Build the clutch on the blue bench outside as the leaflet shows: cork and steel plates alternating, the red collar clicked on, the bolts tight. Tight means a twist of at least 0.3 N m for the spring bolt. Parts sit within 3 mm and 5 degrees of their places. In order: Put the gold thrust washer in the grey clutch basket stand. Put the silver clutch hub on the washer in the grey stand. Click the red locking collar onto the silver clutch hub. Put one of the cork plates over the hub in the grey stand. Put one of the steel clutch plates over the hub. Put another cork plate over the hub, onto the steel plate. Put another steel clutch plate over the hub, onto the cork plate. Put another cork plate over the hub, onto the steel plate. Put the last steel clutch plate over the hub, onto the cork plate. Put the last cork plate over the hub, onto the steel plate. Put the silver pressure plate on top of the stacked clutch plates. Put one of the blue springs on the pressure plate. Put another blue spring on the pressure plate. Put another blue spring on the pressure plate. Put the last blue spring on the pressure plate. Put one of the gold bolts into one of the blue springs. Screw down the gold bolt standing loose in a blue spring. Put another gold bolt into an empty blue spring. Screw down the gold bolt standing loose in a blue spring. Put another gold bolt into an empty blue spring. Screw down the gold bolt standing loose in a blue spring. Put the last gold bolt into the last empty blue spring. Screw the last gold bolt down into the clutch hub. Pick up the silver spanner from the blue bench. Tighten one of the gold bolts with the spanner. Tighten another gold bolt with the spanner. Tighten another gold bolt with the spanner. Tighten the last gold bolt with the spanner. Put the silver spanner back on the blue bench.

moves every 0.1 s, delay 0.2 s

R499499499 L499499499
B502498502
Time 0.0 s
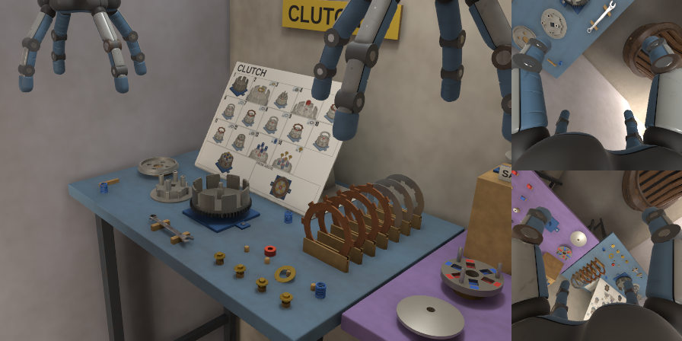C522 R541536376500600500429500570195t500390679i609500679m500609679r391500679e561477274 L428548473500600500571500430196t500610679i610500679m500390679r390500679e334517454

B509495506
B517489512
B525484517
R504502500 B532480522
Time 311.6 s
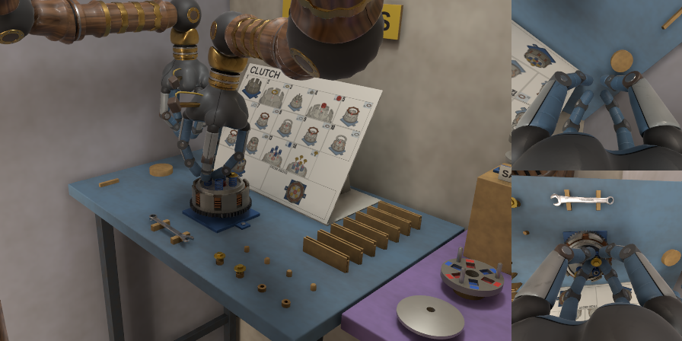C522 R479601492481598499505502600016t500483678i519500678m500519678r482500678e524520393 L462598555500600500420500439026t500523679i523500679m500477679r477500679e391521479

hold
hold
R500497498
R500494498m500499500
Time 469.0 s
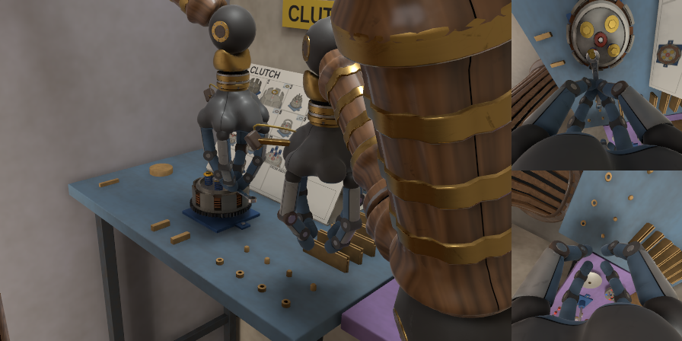C522 R529598418501600500587500550029t500475679i525500679m500524678r475500679e540563321 L494598472501600500527500596001t500509681i511498680m500488680r488501681e414468504

L501500500
hold
hold
L504499502500493500500
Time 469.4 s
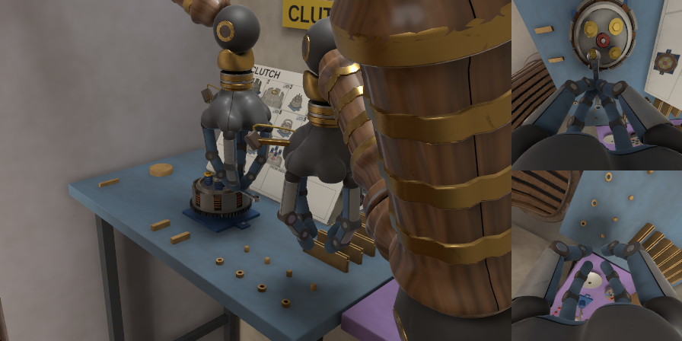C522 R529598418501600500587500550029t500475679i525500679m500524678r475500679e541563321 L495598473500600500520500598001t500509681i511498681m500488680r488501681e415469504

L507499504500487500500
L506499502500490500500
hold
L505499496
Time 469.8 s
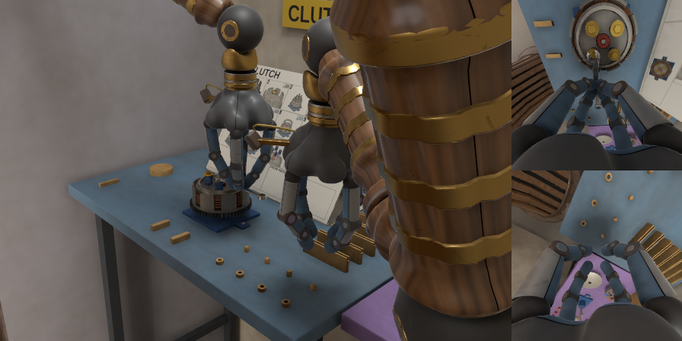C522 R529598418501600500586500550029t500475679i525500679m500524678r475500679e541563321 L497598474500600500507500600001t500509681i511498681m500488680r488501681e415471504

L508498494
L508494493500499499500
L505491494500497500500
L498493494500491500500
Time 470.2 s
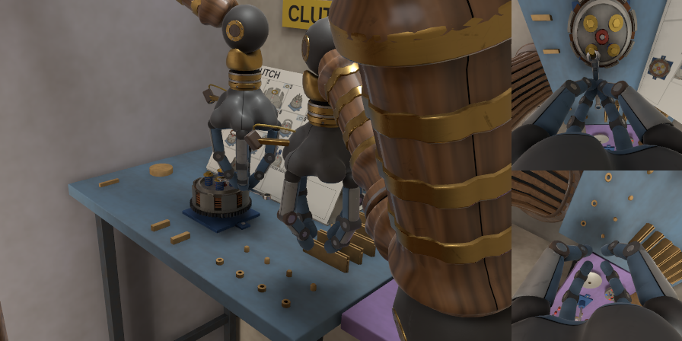C522 R529598418501600500587500550029t500475679i525500679m500524678r475500679e541563321 L499597473500600500506500600001t500509681i511498681m500488680r488501681e417472504

L492497493500483500500
L485500492500474500500
L481502491500467500500
L480503490500464500500e473521491
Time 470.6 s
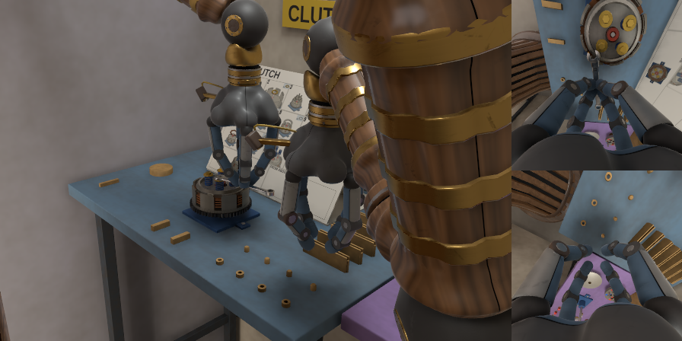C522 R529598418501600500587500550029t500475679i525500679m500524678r475500679e541563321 L496596471500600500481500598001t500509681i511498681m500488680r488501681e411475503

L480502490501464500500e473520490
L480502490500464500500
L480503490500463500500
L480503490500463501500
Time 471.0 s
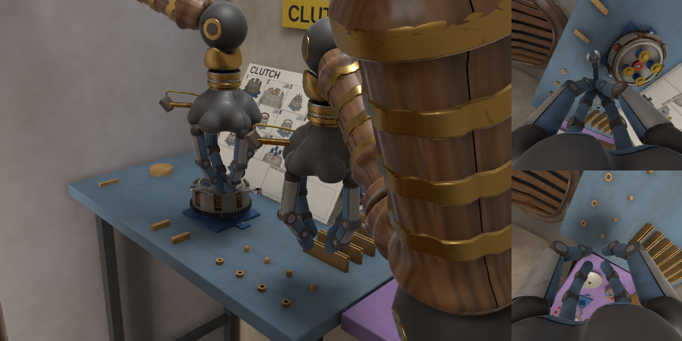C522 R529598418501600500587500550029t500475679i525500679m500524678r475500679e540563320 L487597467500600500433500574001t500509681i511498681m500488680r488501681e398484498

L480503490500464501500
L480502490500464500500
L480502490500464500500
L480503491500464501500
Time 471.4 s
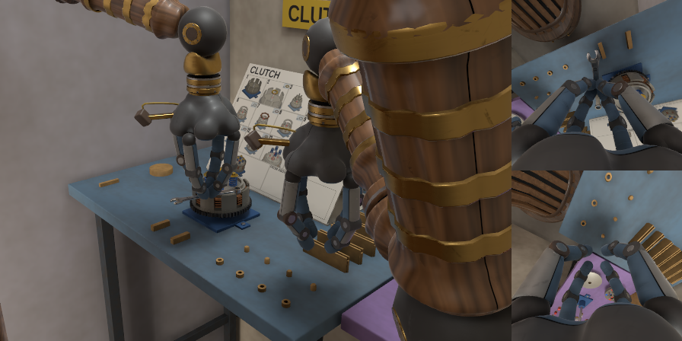C522 R529598418500600500587500550029t500475679i525500679m500524678r475500679e540563320 L479599463500600499404500527001t500509681i511498681m500488680r488501681e383496490

L481504493500464501500
L483504497500463500500
L485505502501463500500
L487507508501464501500
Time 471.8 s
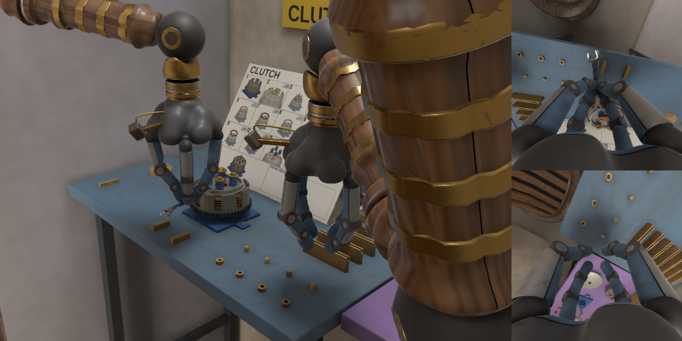C522 R529598418500600500587500550029t500475679i525500679m500524678r475500679e540563320 L470600461500600499404500472001t500509681i511498681m500488680r488501681e370507477

L490509512500464501500
L491510513500464500500e490519477
L491511511500464500500e493508488
L491514507501464500500e496501495
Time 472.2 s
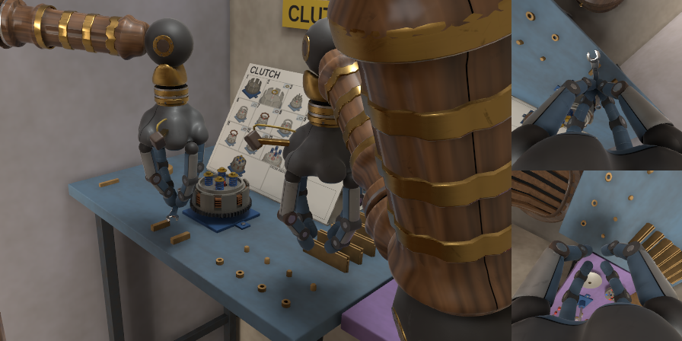C522 R529598418501600500587500550029t500475679i525500679m500524678r475500679e541563321 L466605466500600499434499425001t500509681i511498681m500488680r488501681e363517465

L492517503501465500500e498495502
L493519501500470500500e500496502
L494521499500478500500e501500501
L497518499501488500500e503499504
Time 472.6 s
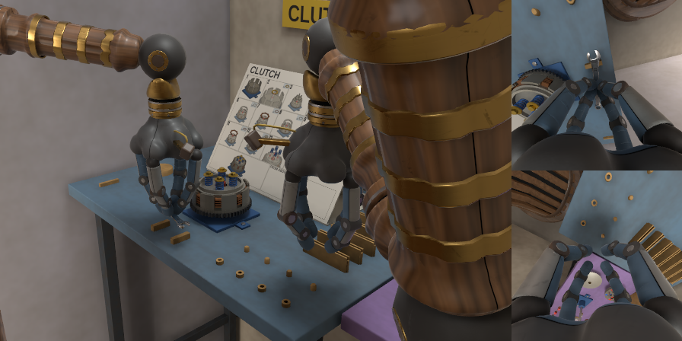C522 R529598418501600500587500550029t500475679i525500679m500524678r475500679e541563321 L462612469500600499479499402001t500509681i511498681m500488680r488501681e361516465

L499513498501496500500e504496507
L500505499e503496506
L499501499500500500500
hold
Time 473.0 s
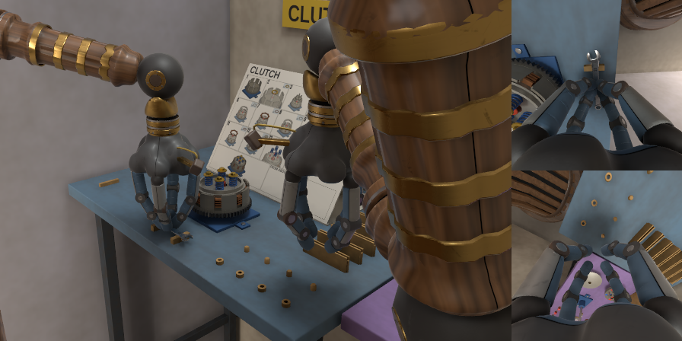C522 R529598418501600500587500550029t500475679i525500679m500524678r475500679e541563321 L461619469500600500490500401001t500509681i511498681m500488680r488501681e363515466

hold
Li478502487m500522487
Lt500491493i486502490m500514490r514499490
Lt500505498i500502496m500500496r500499496
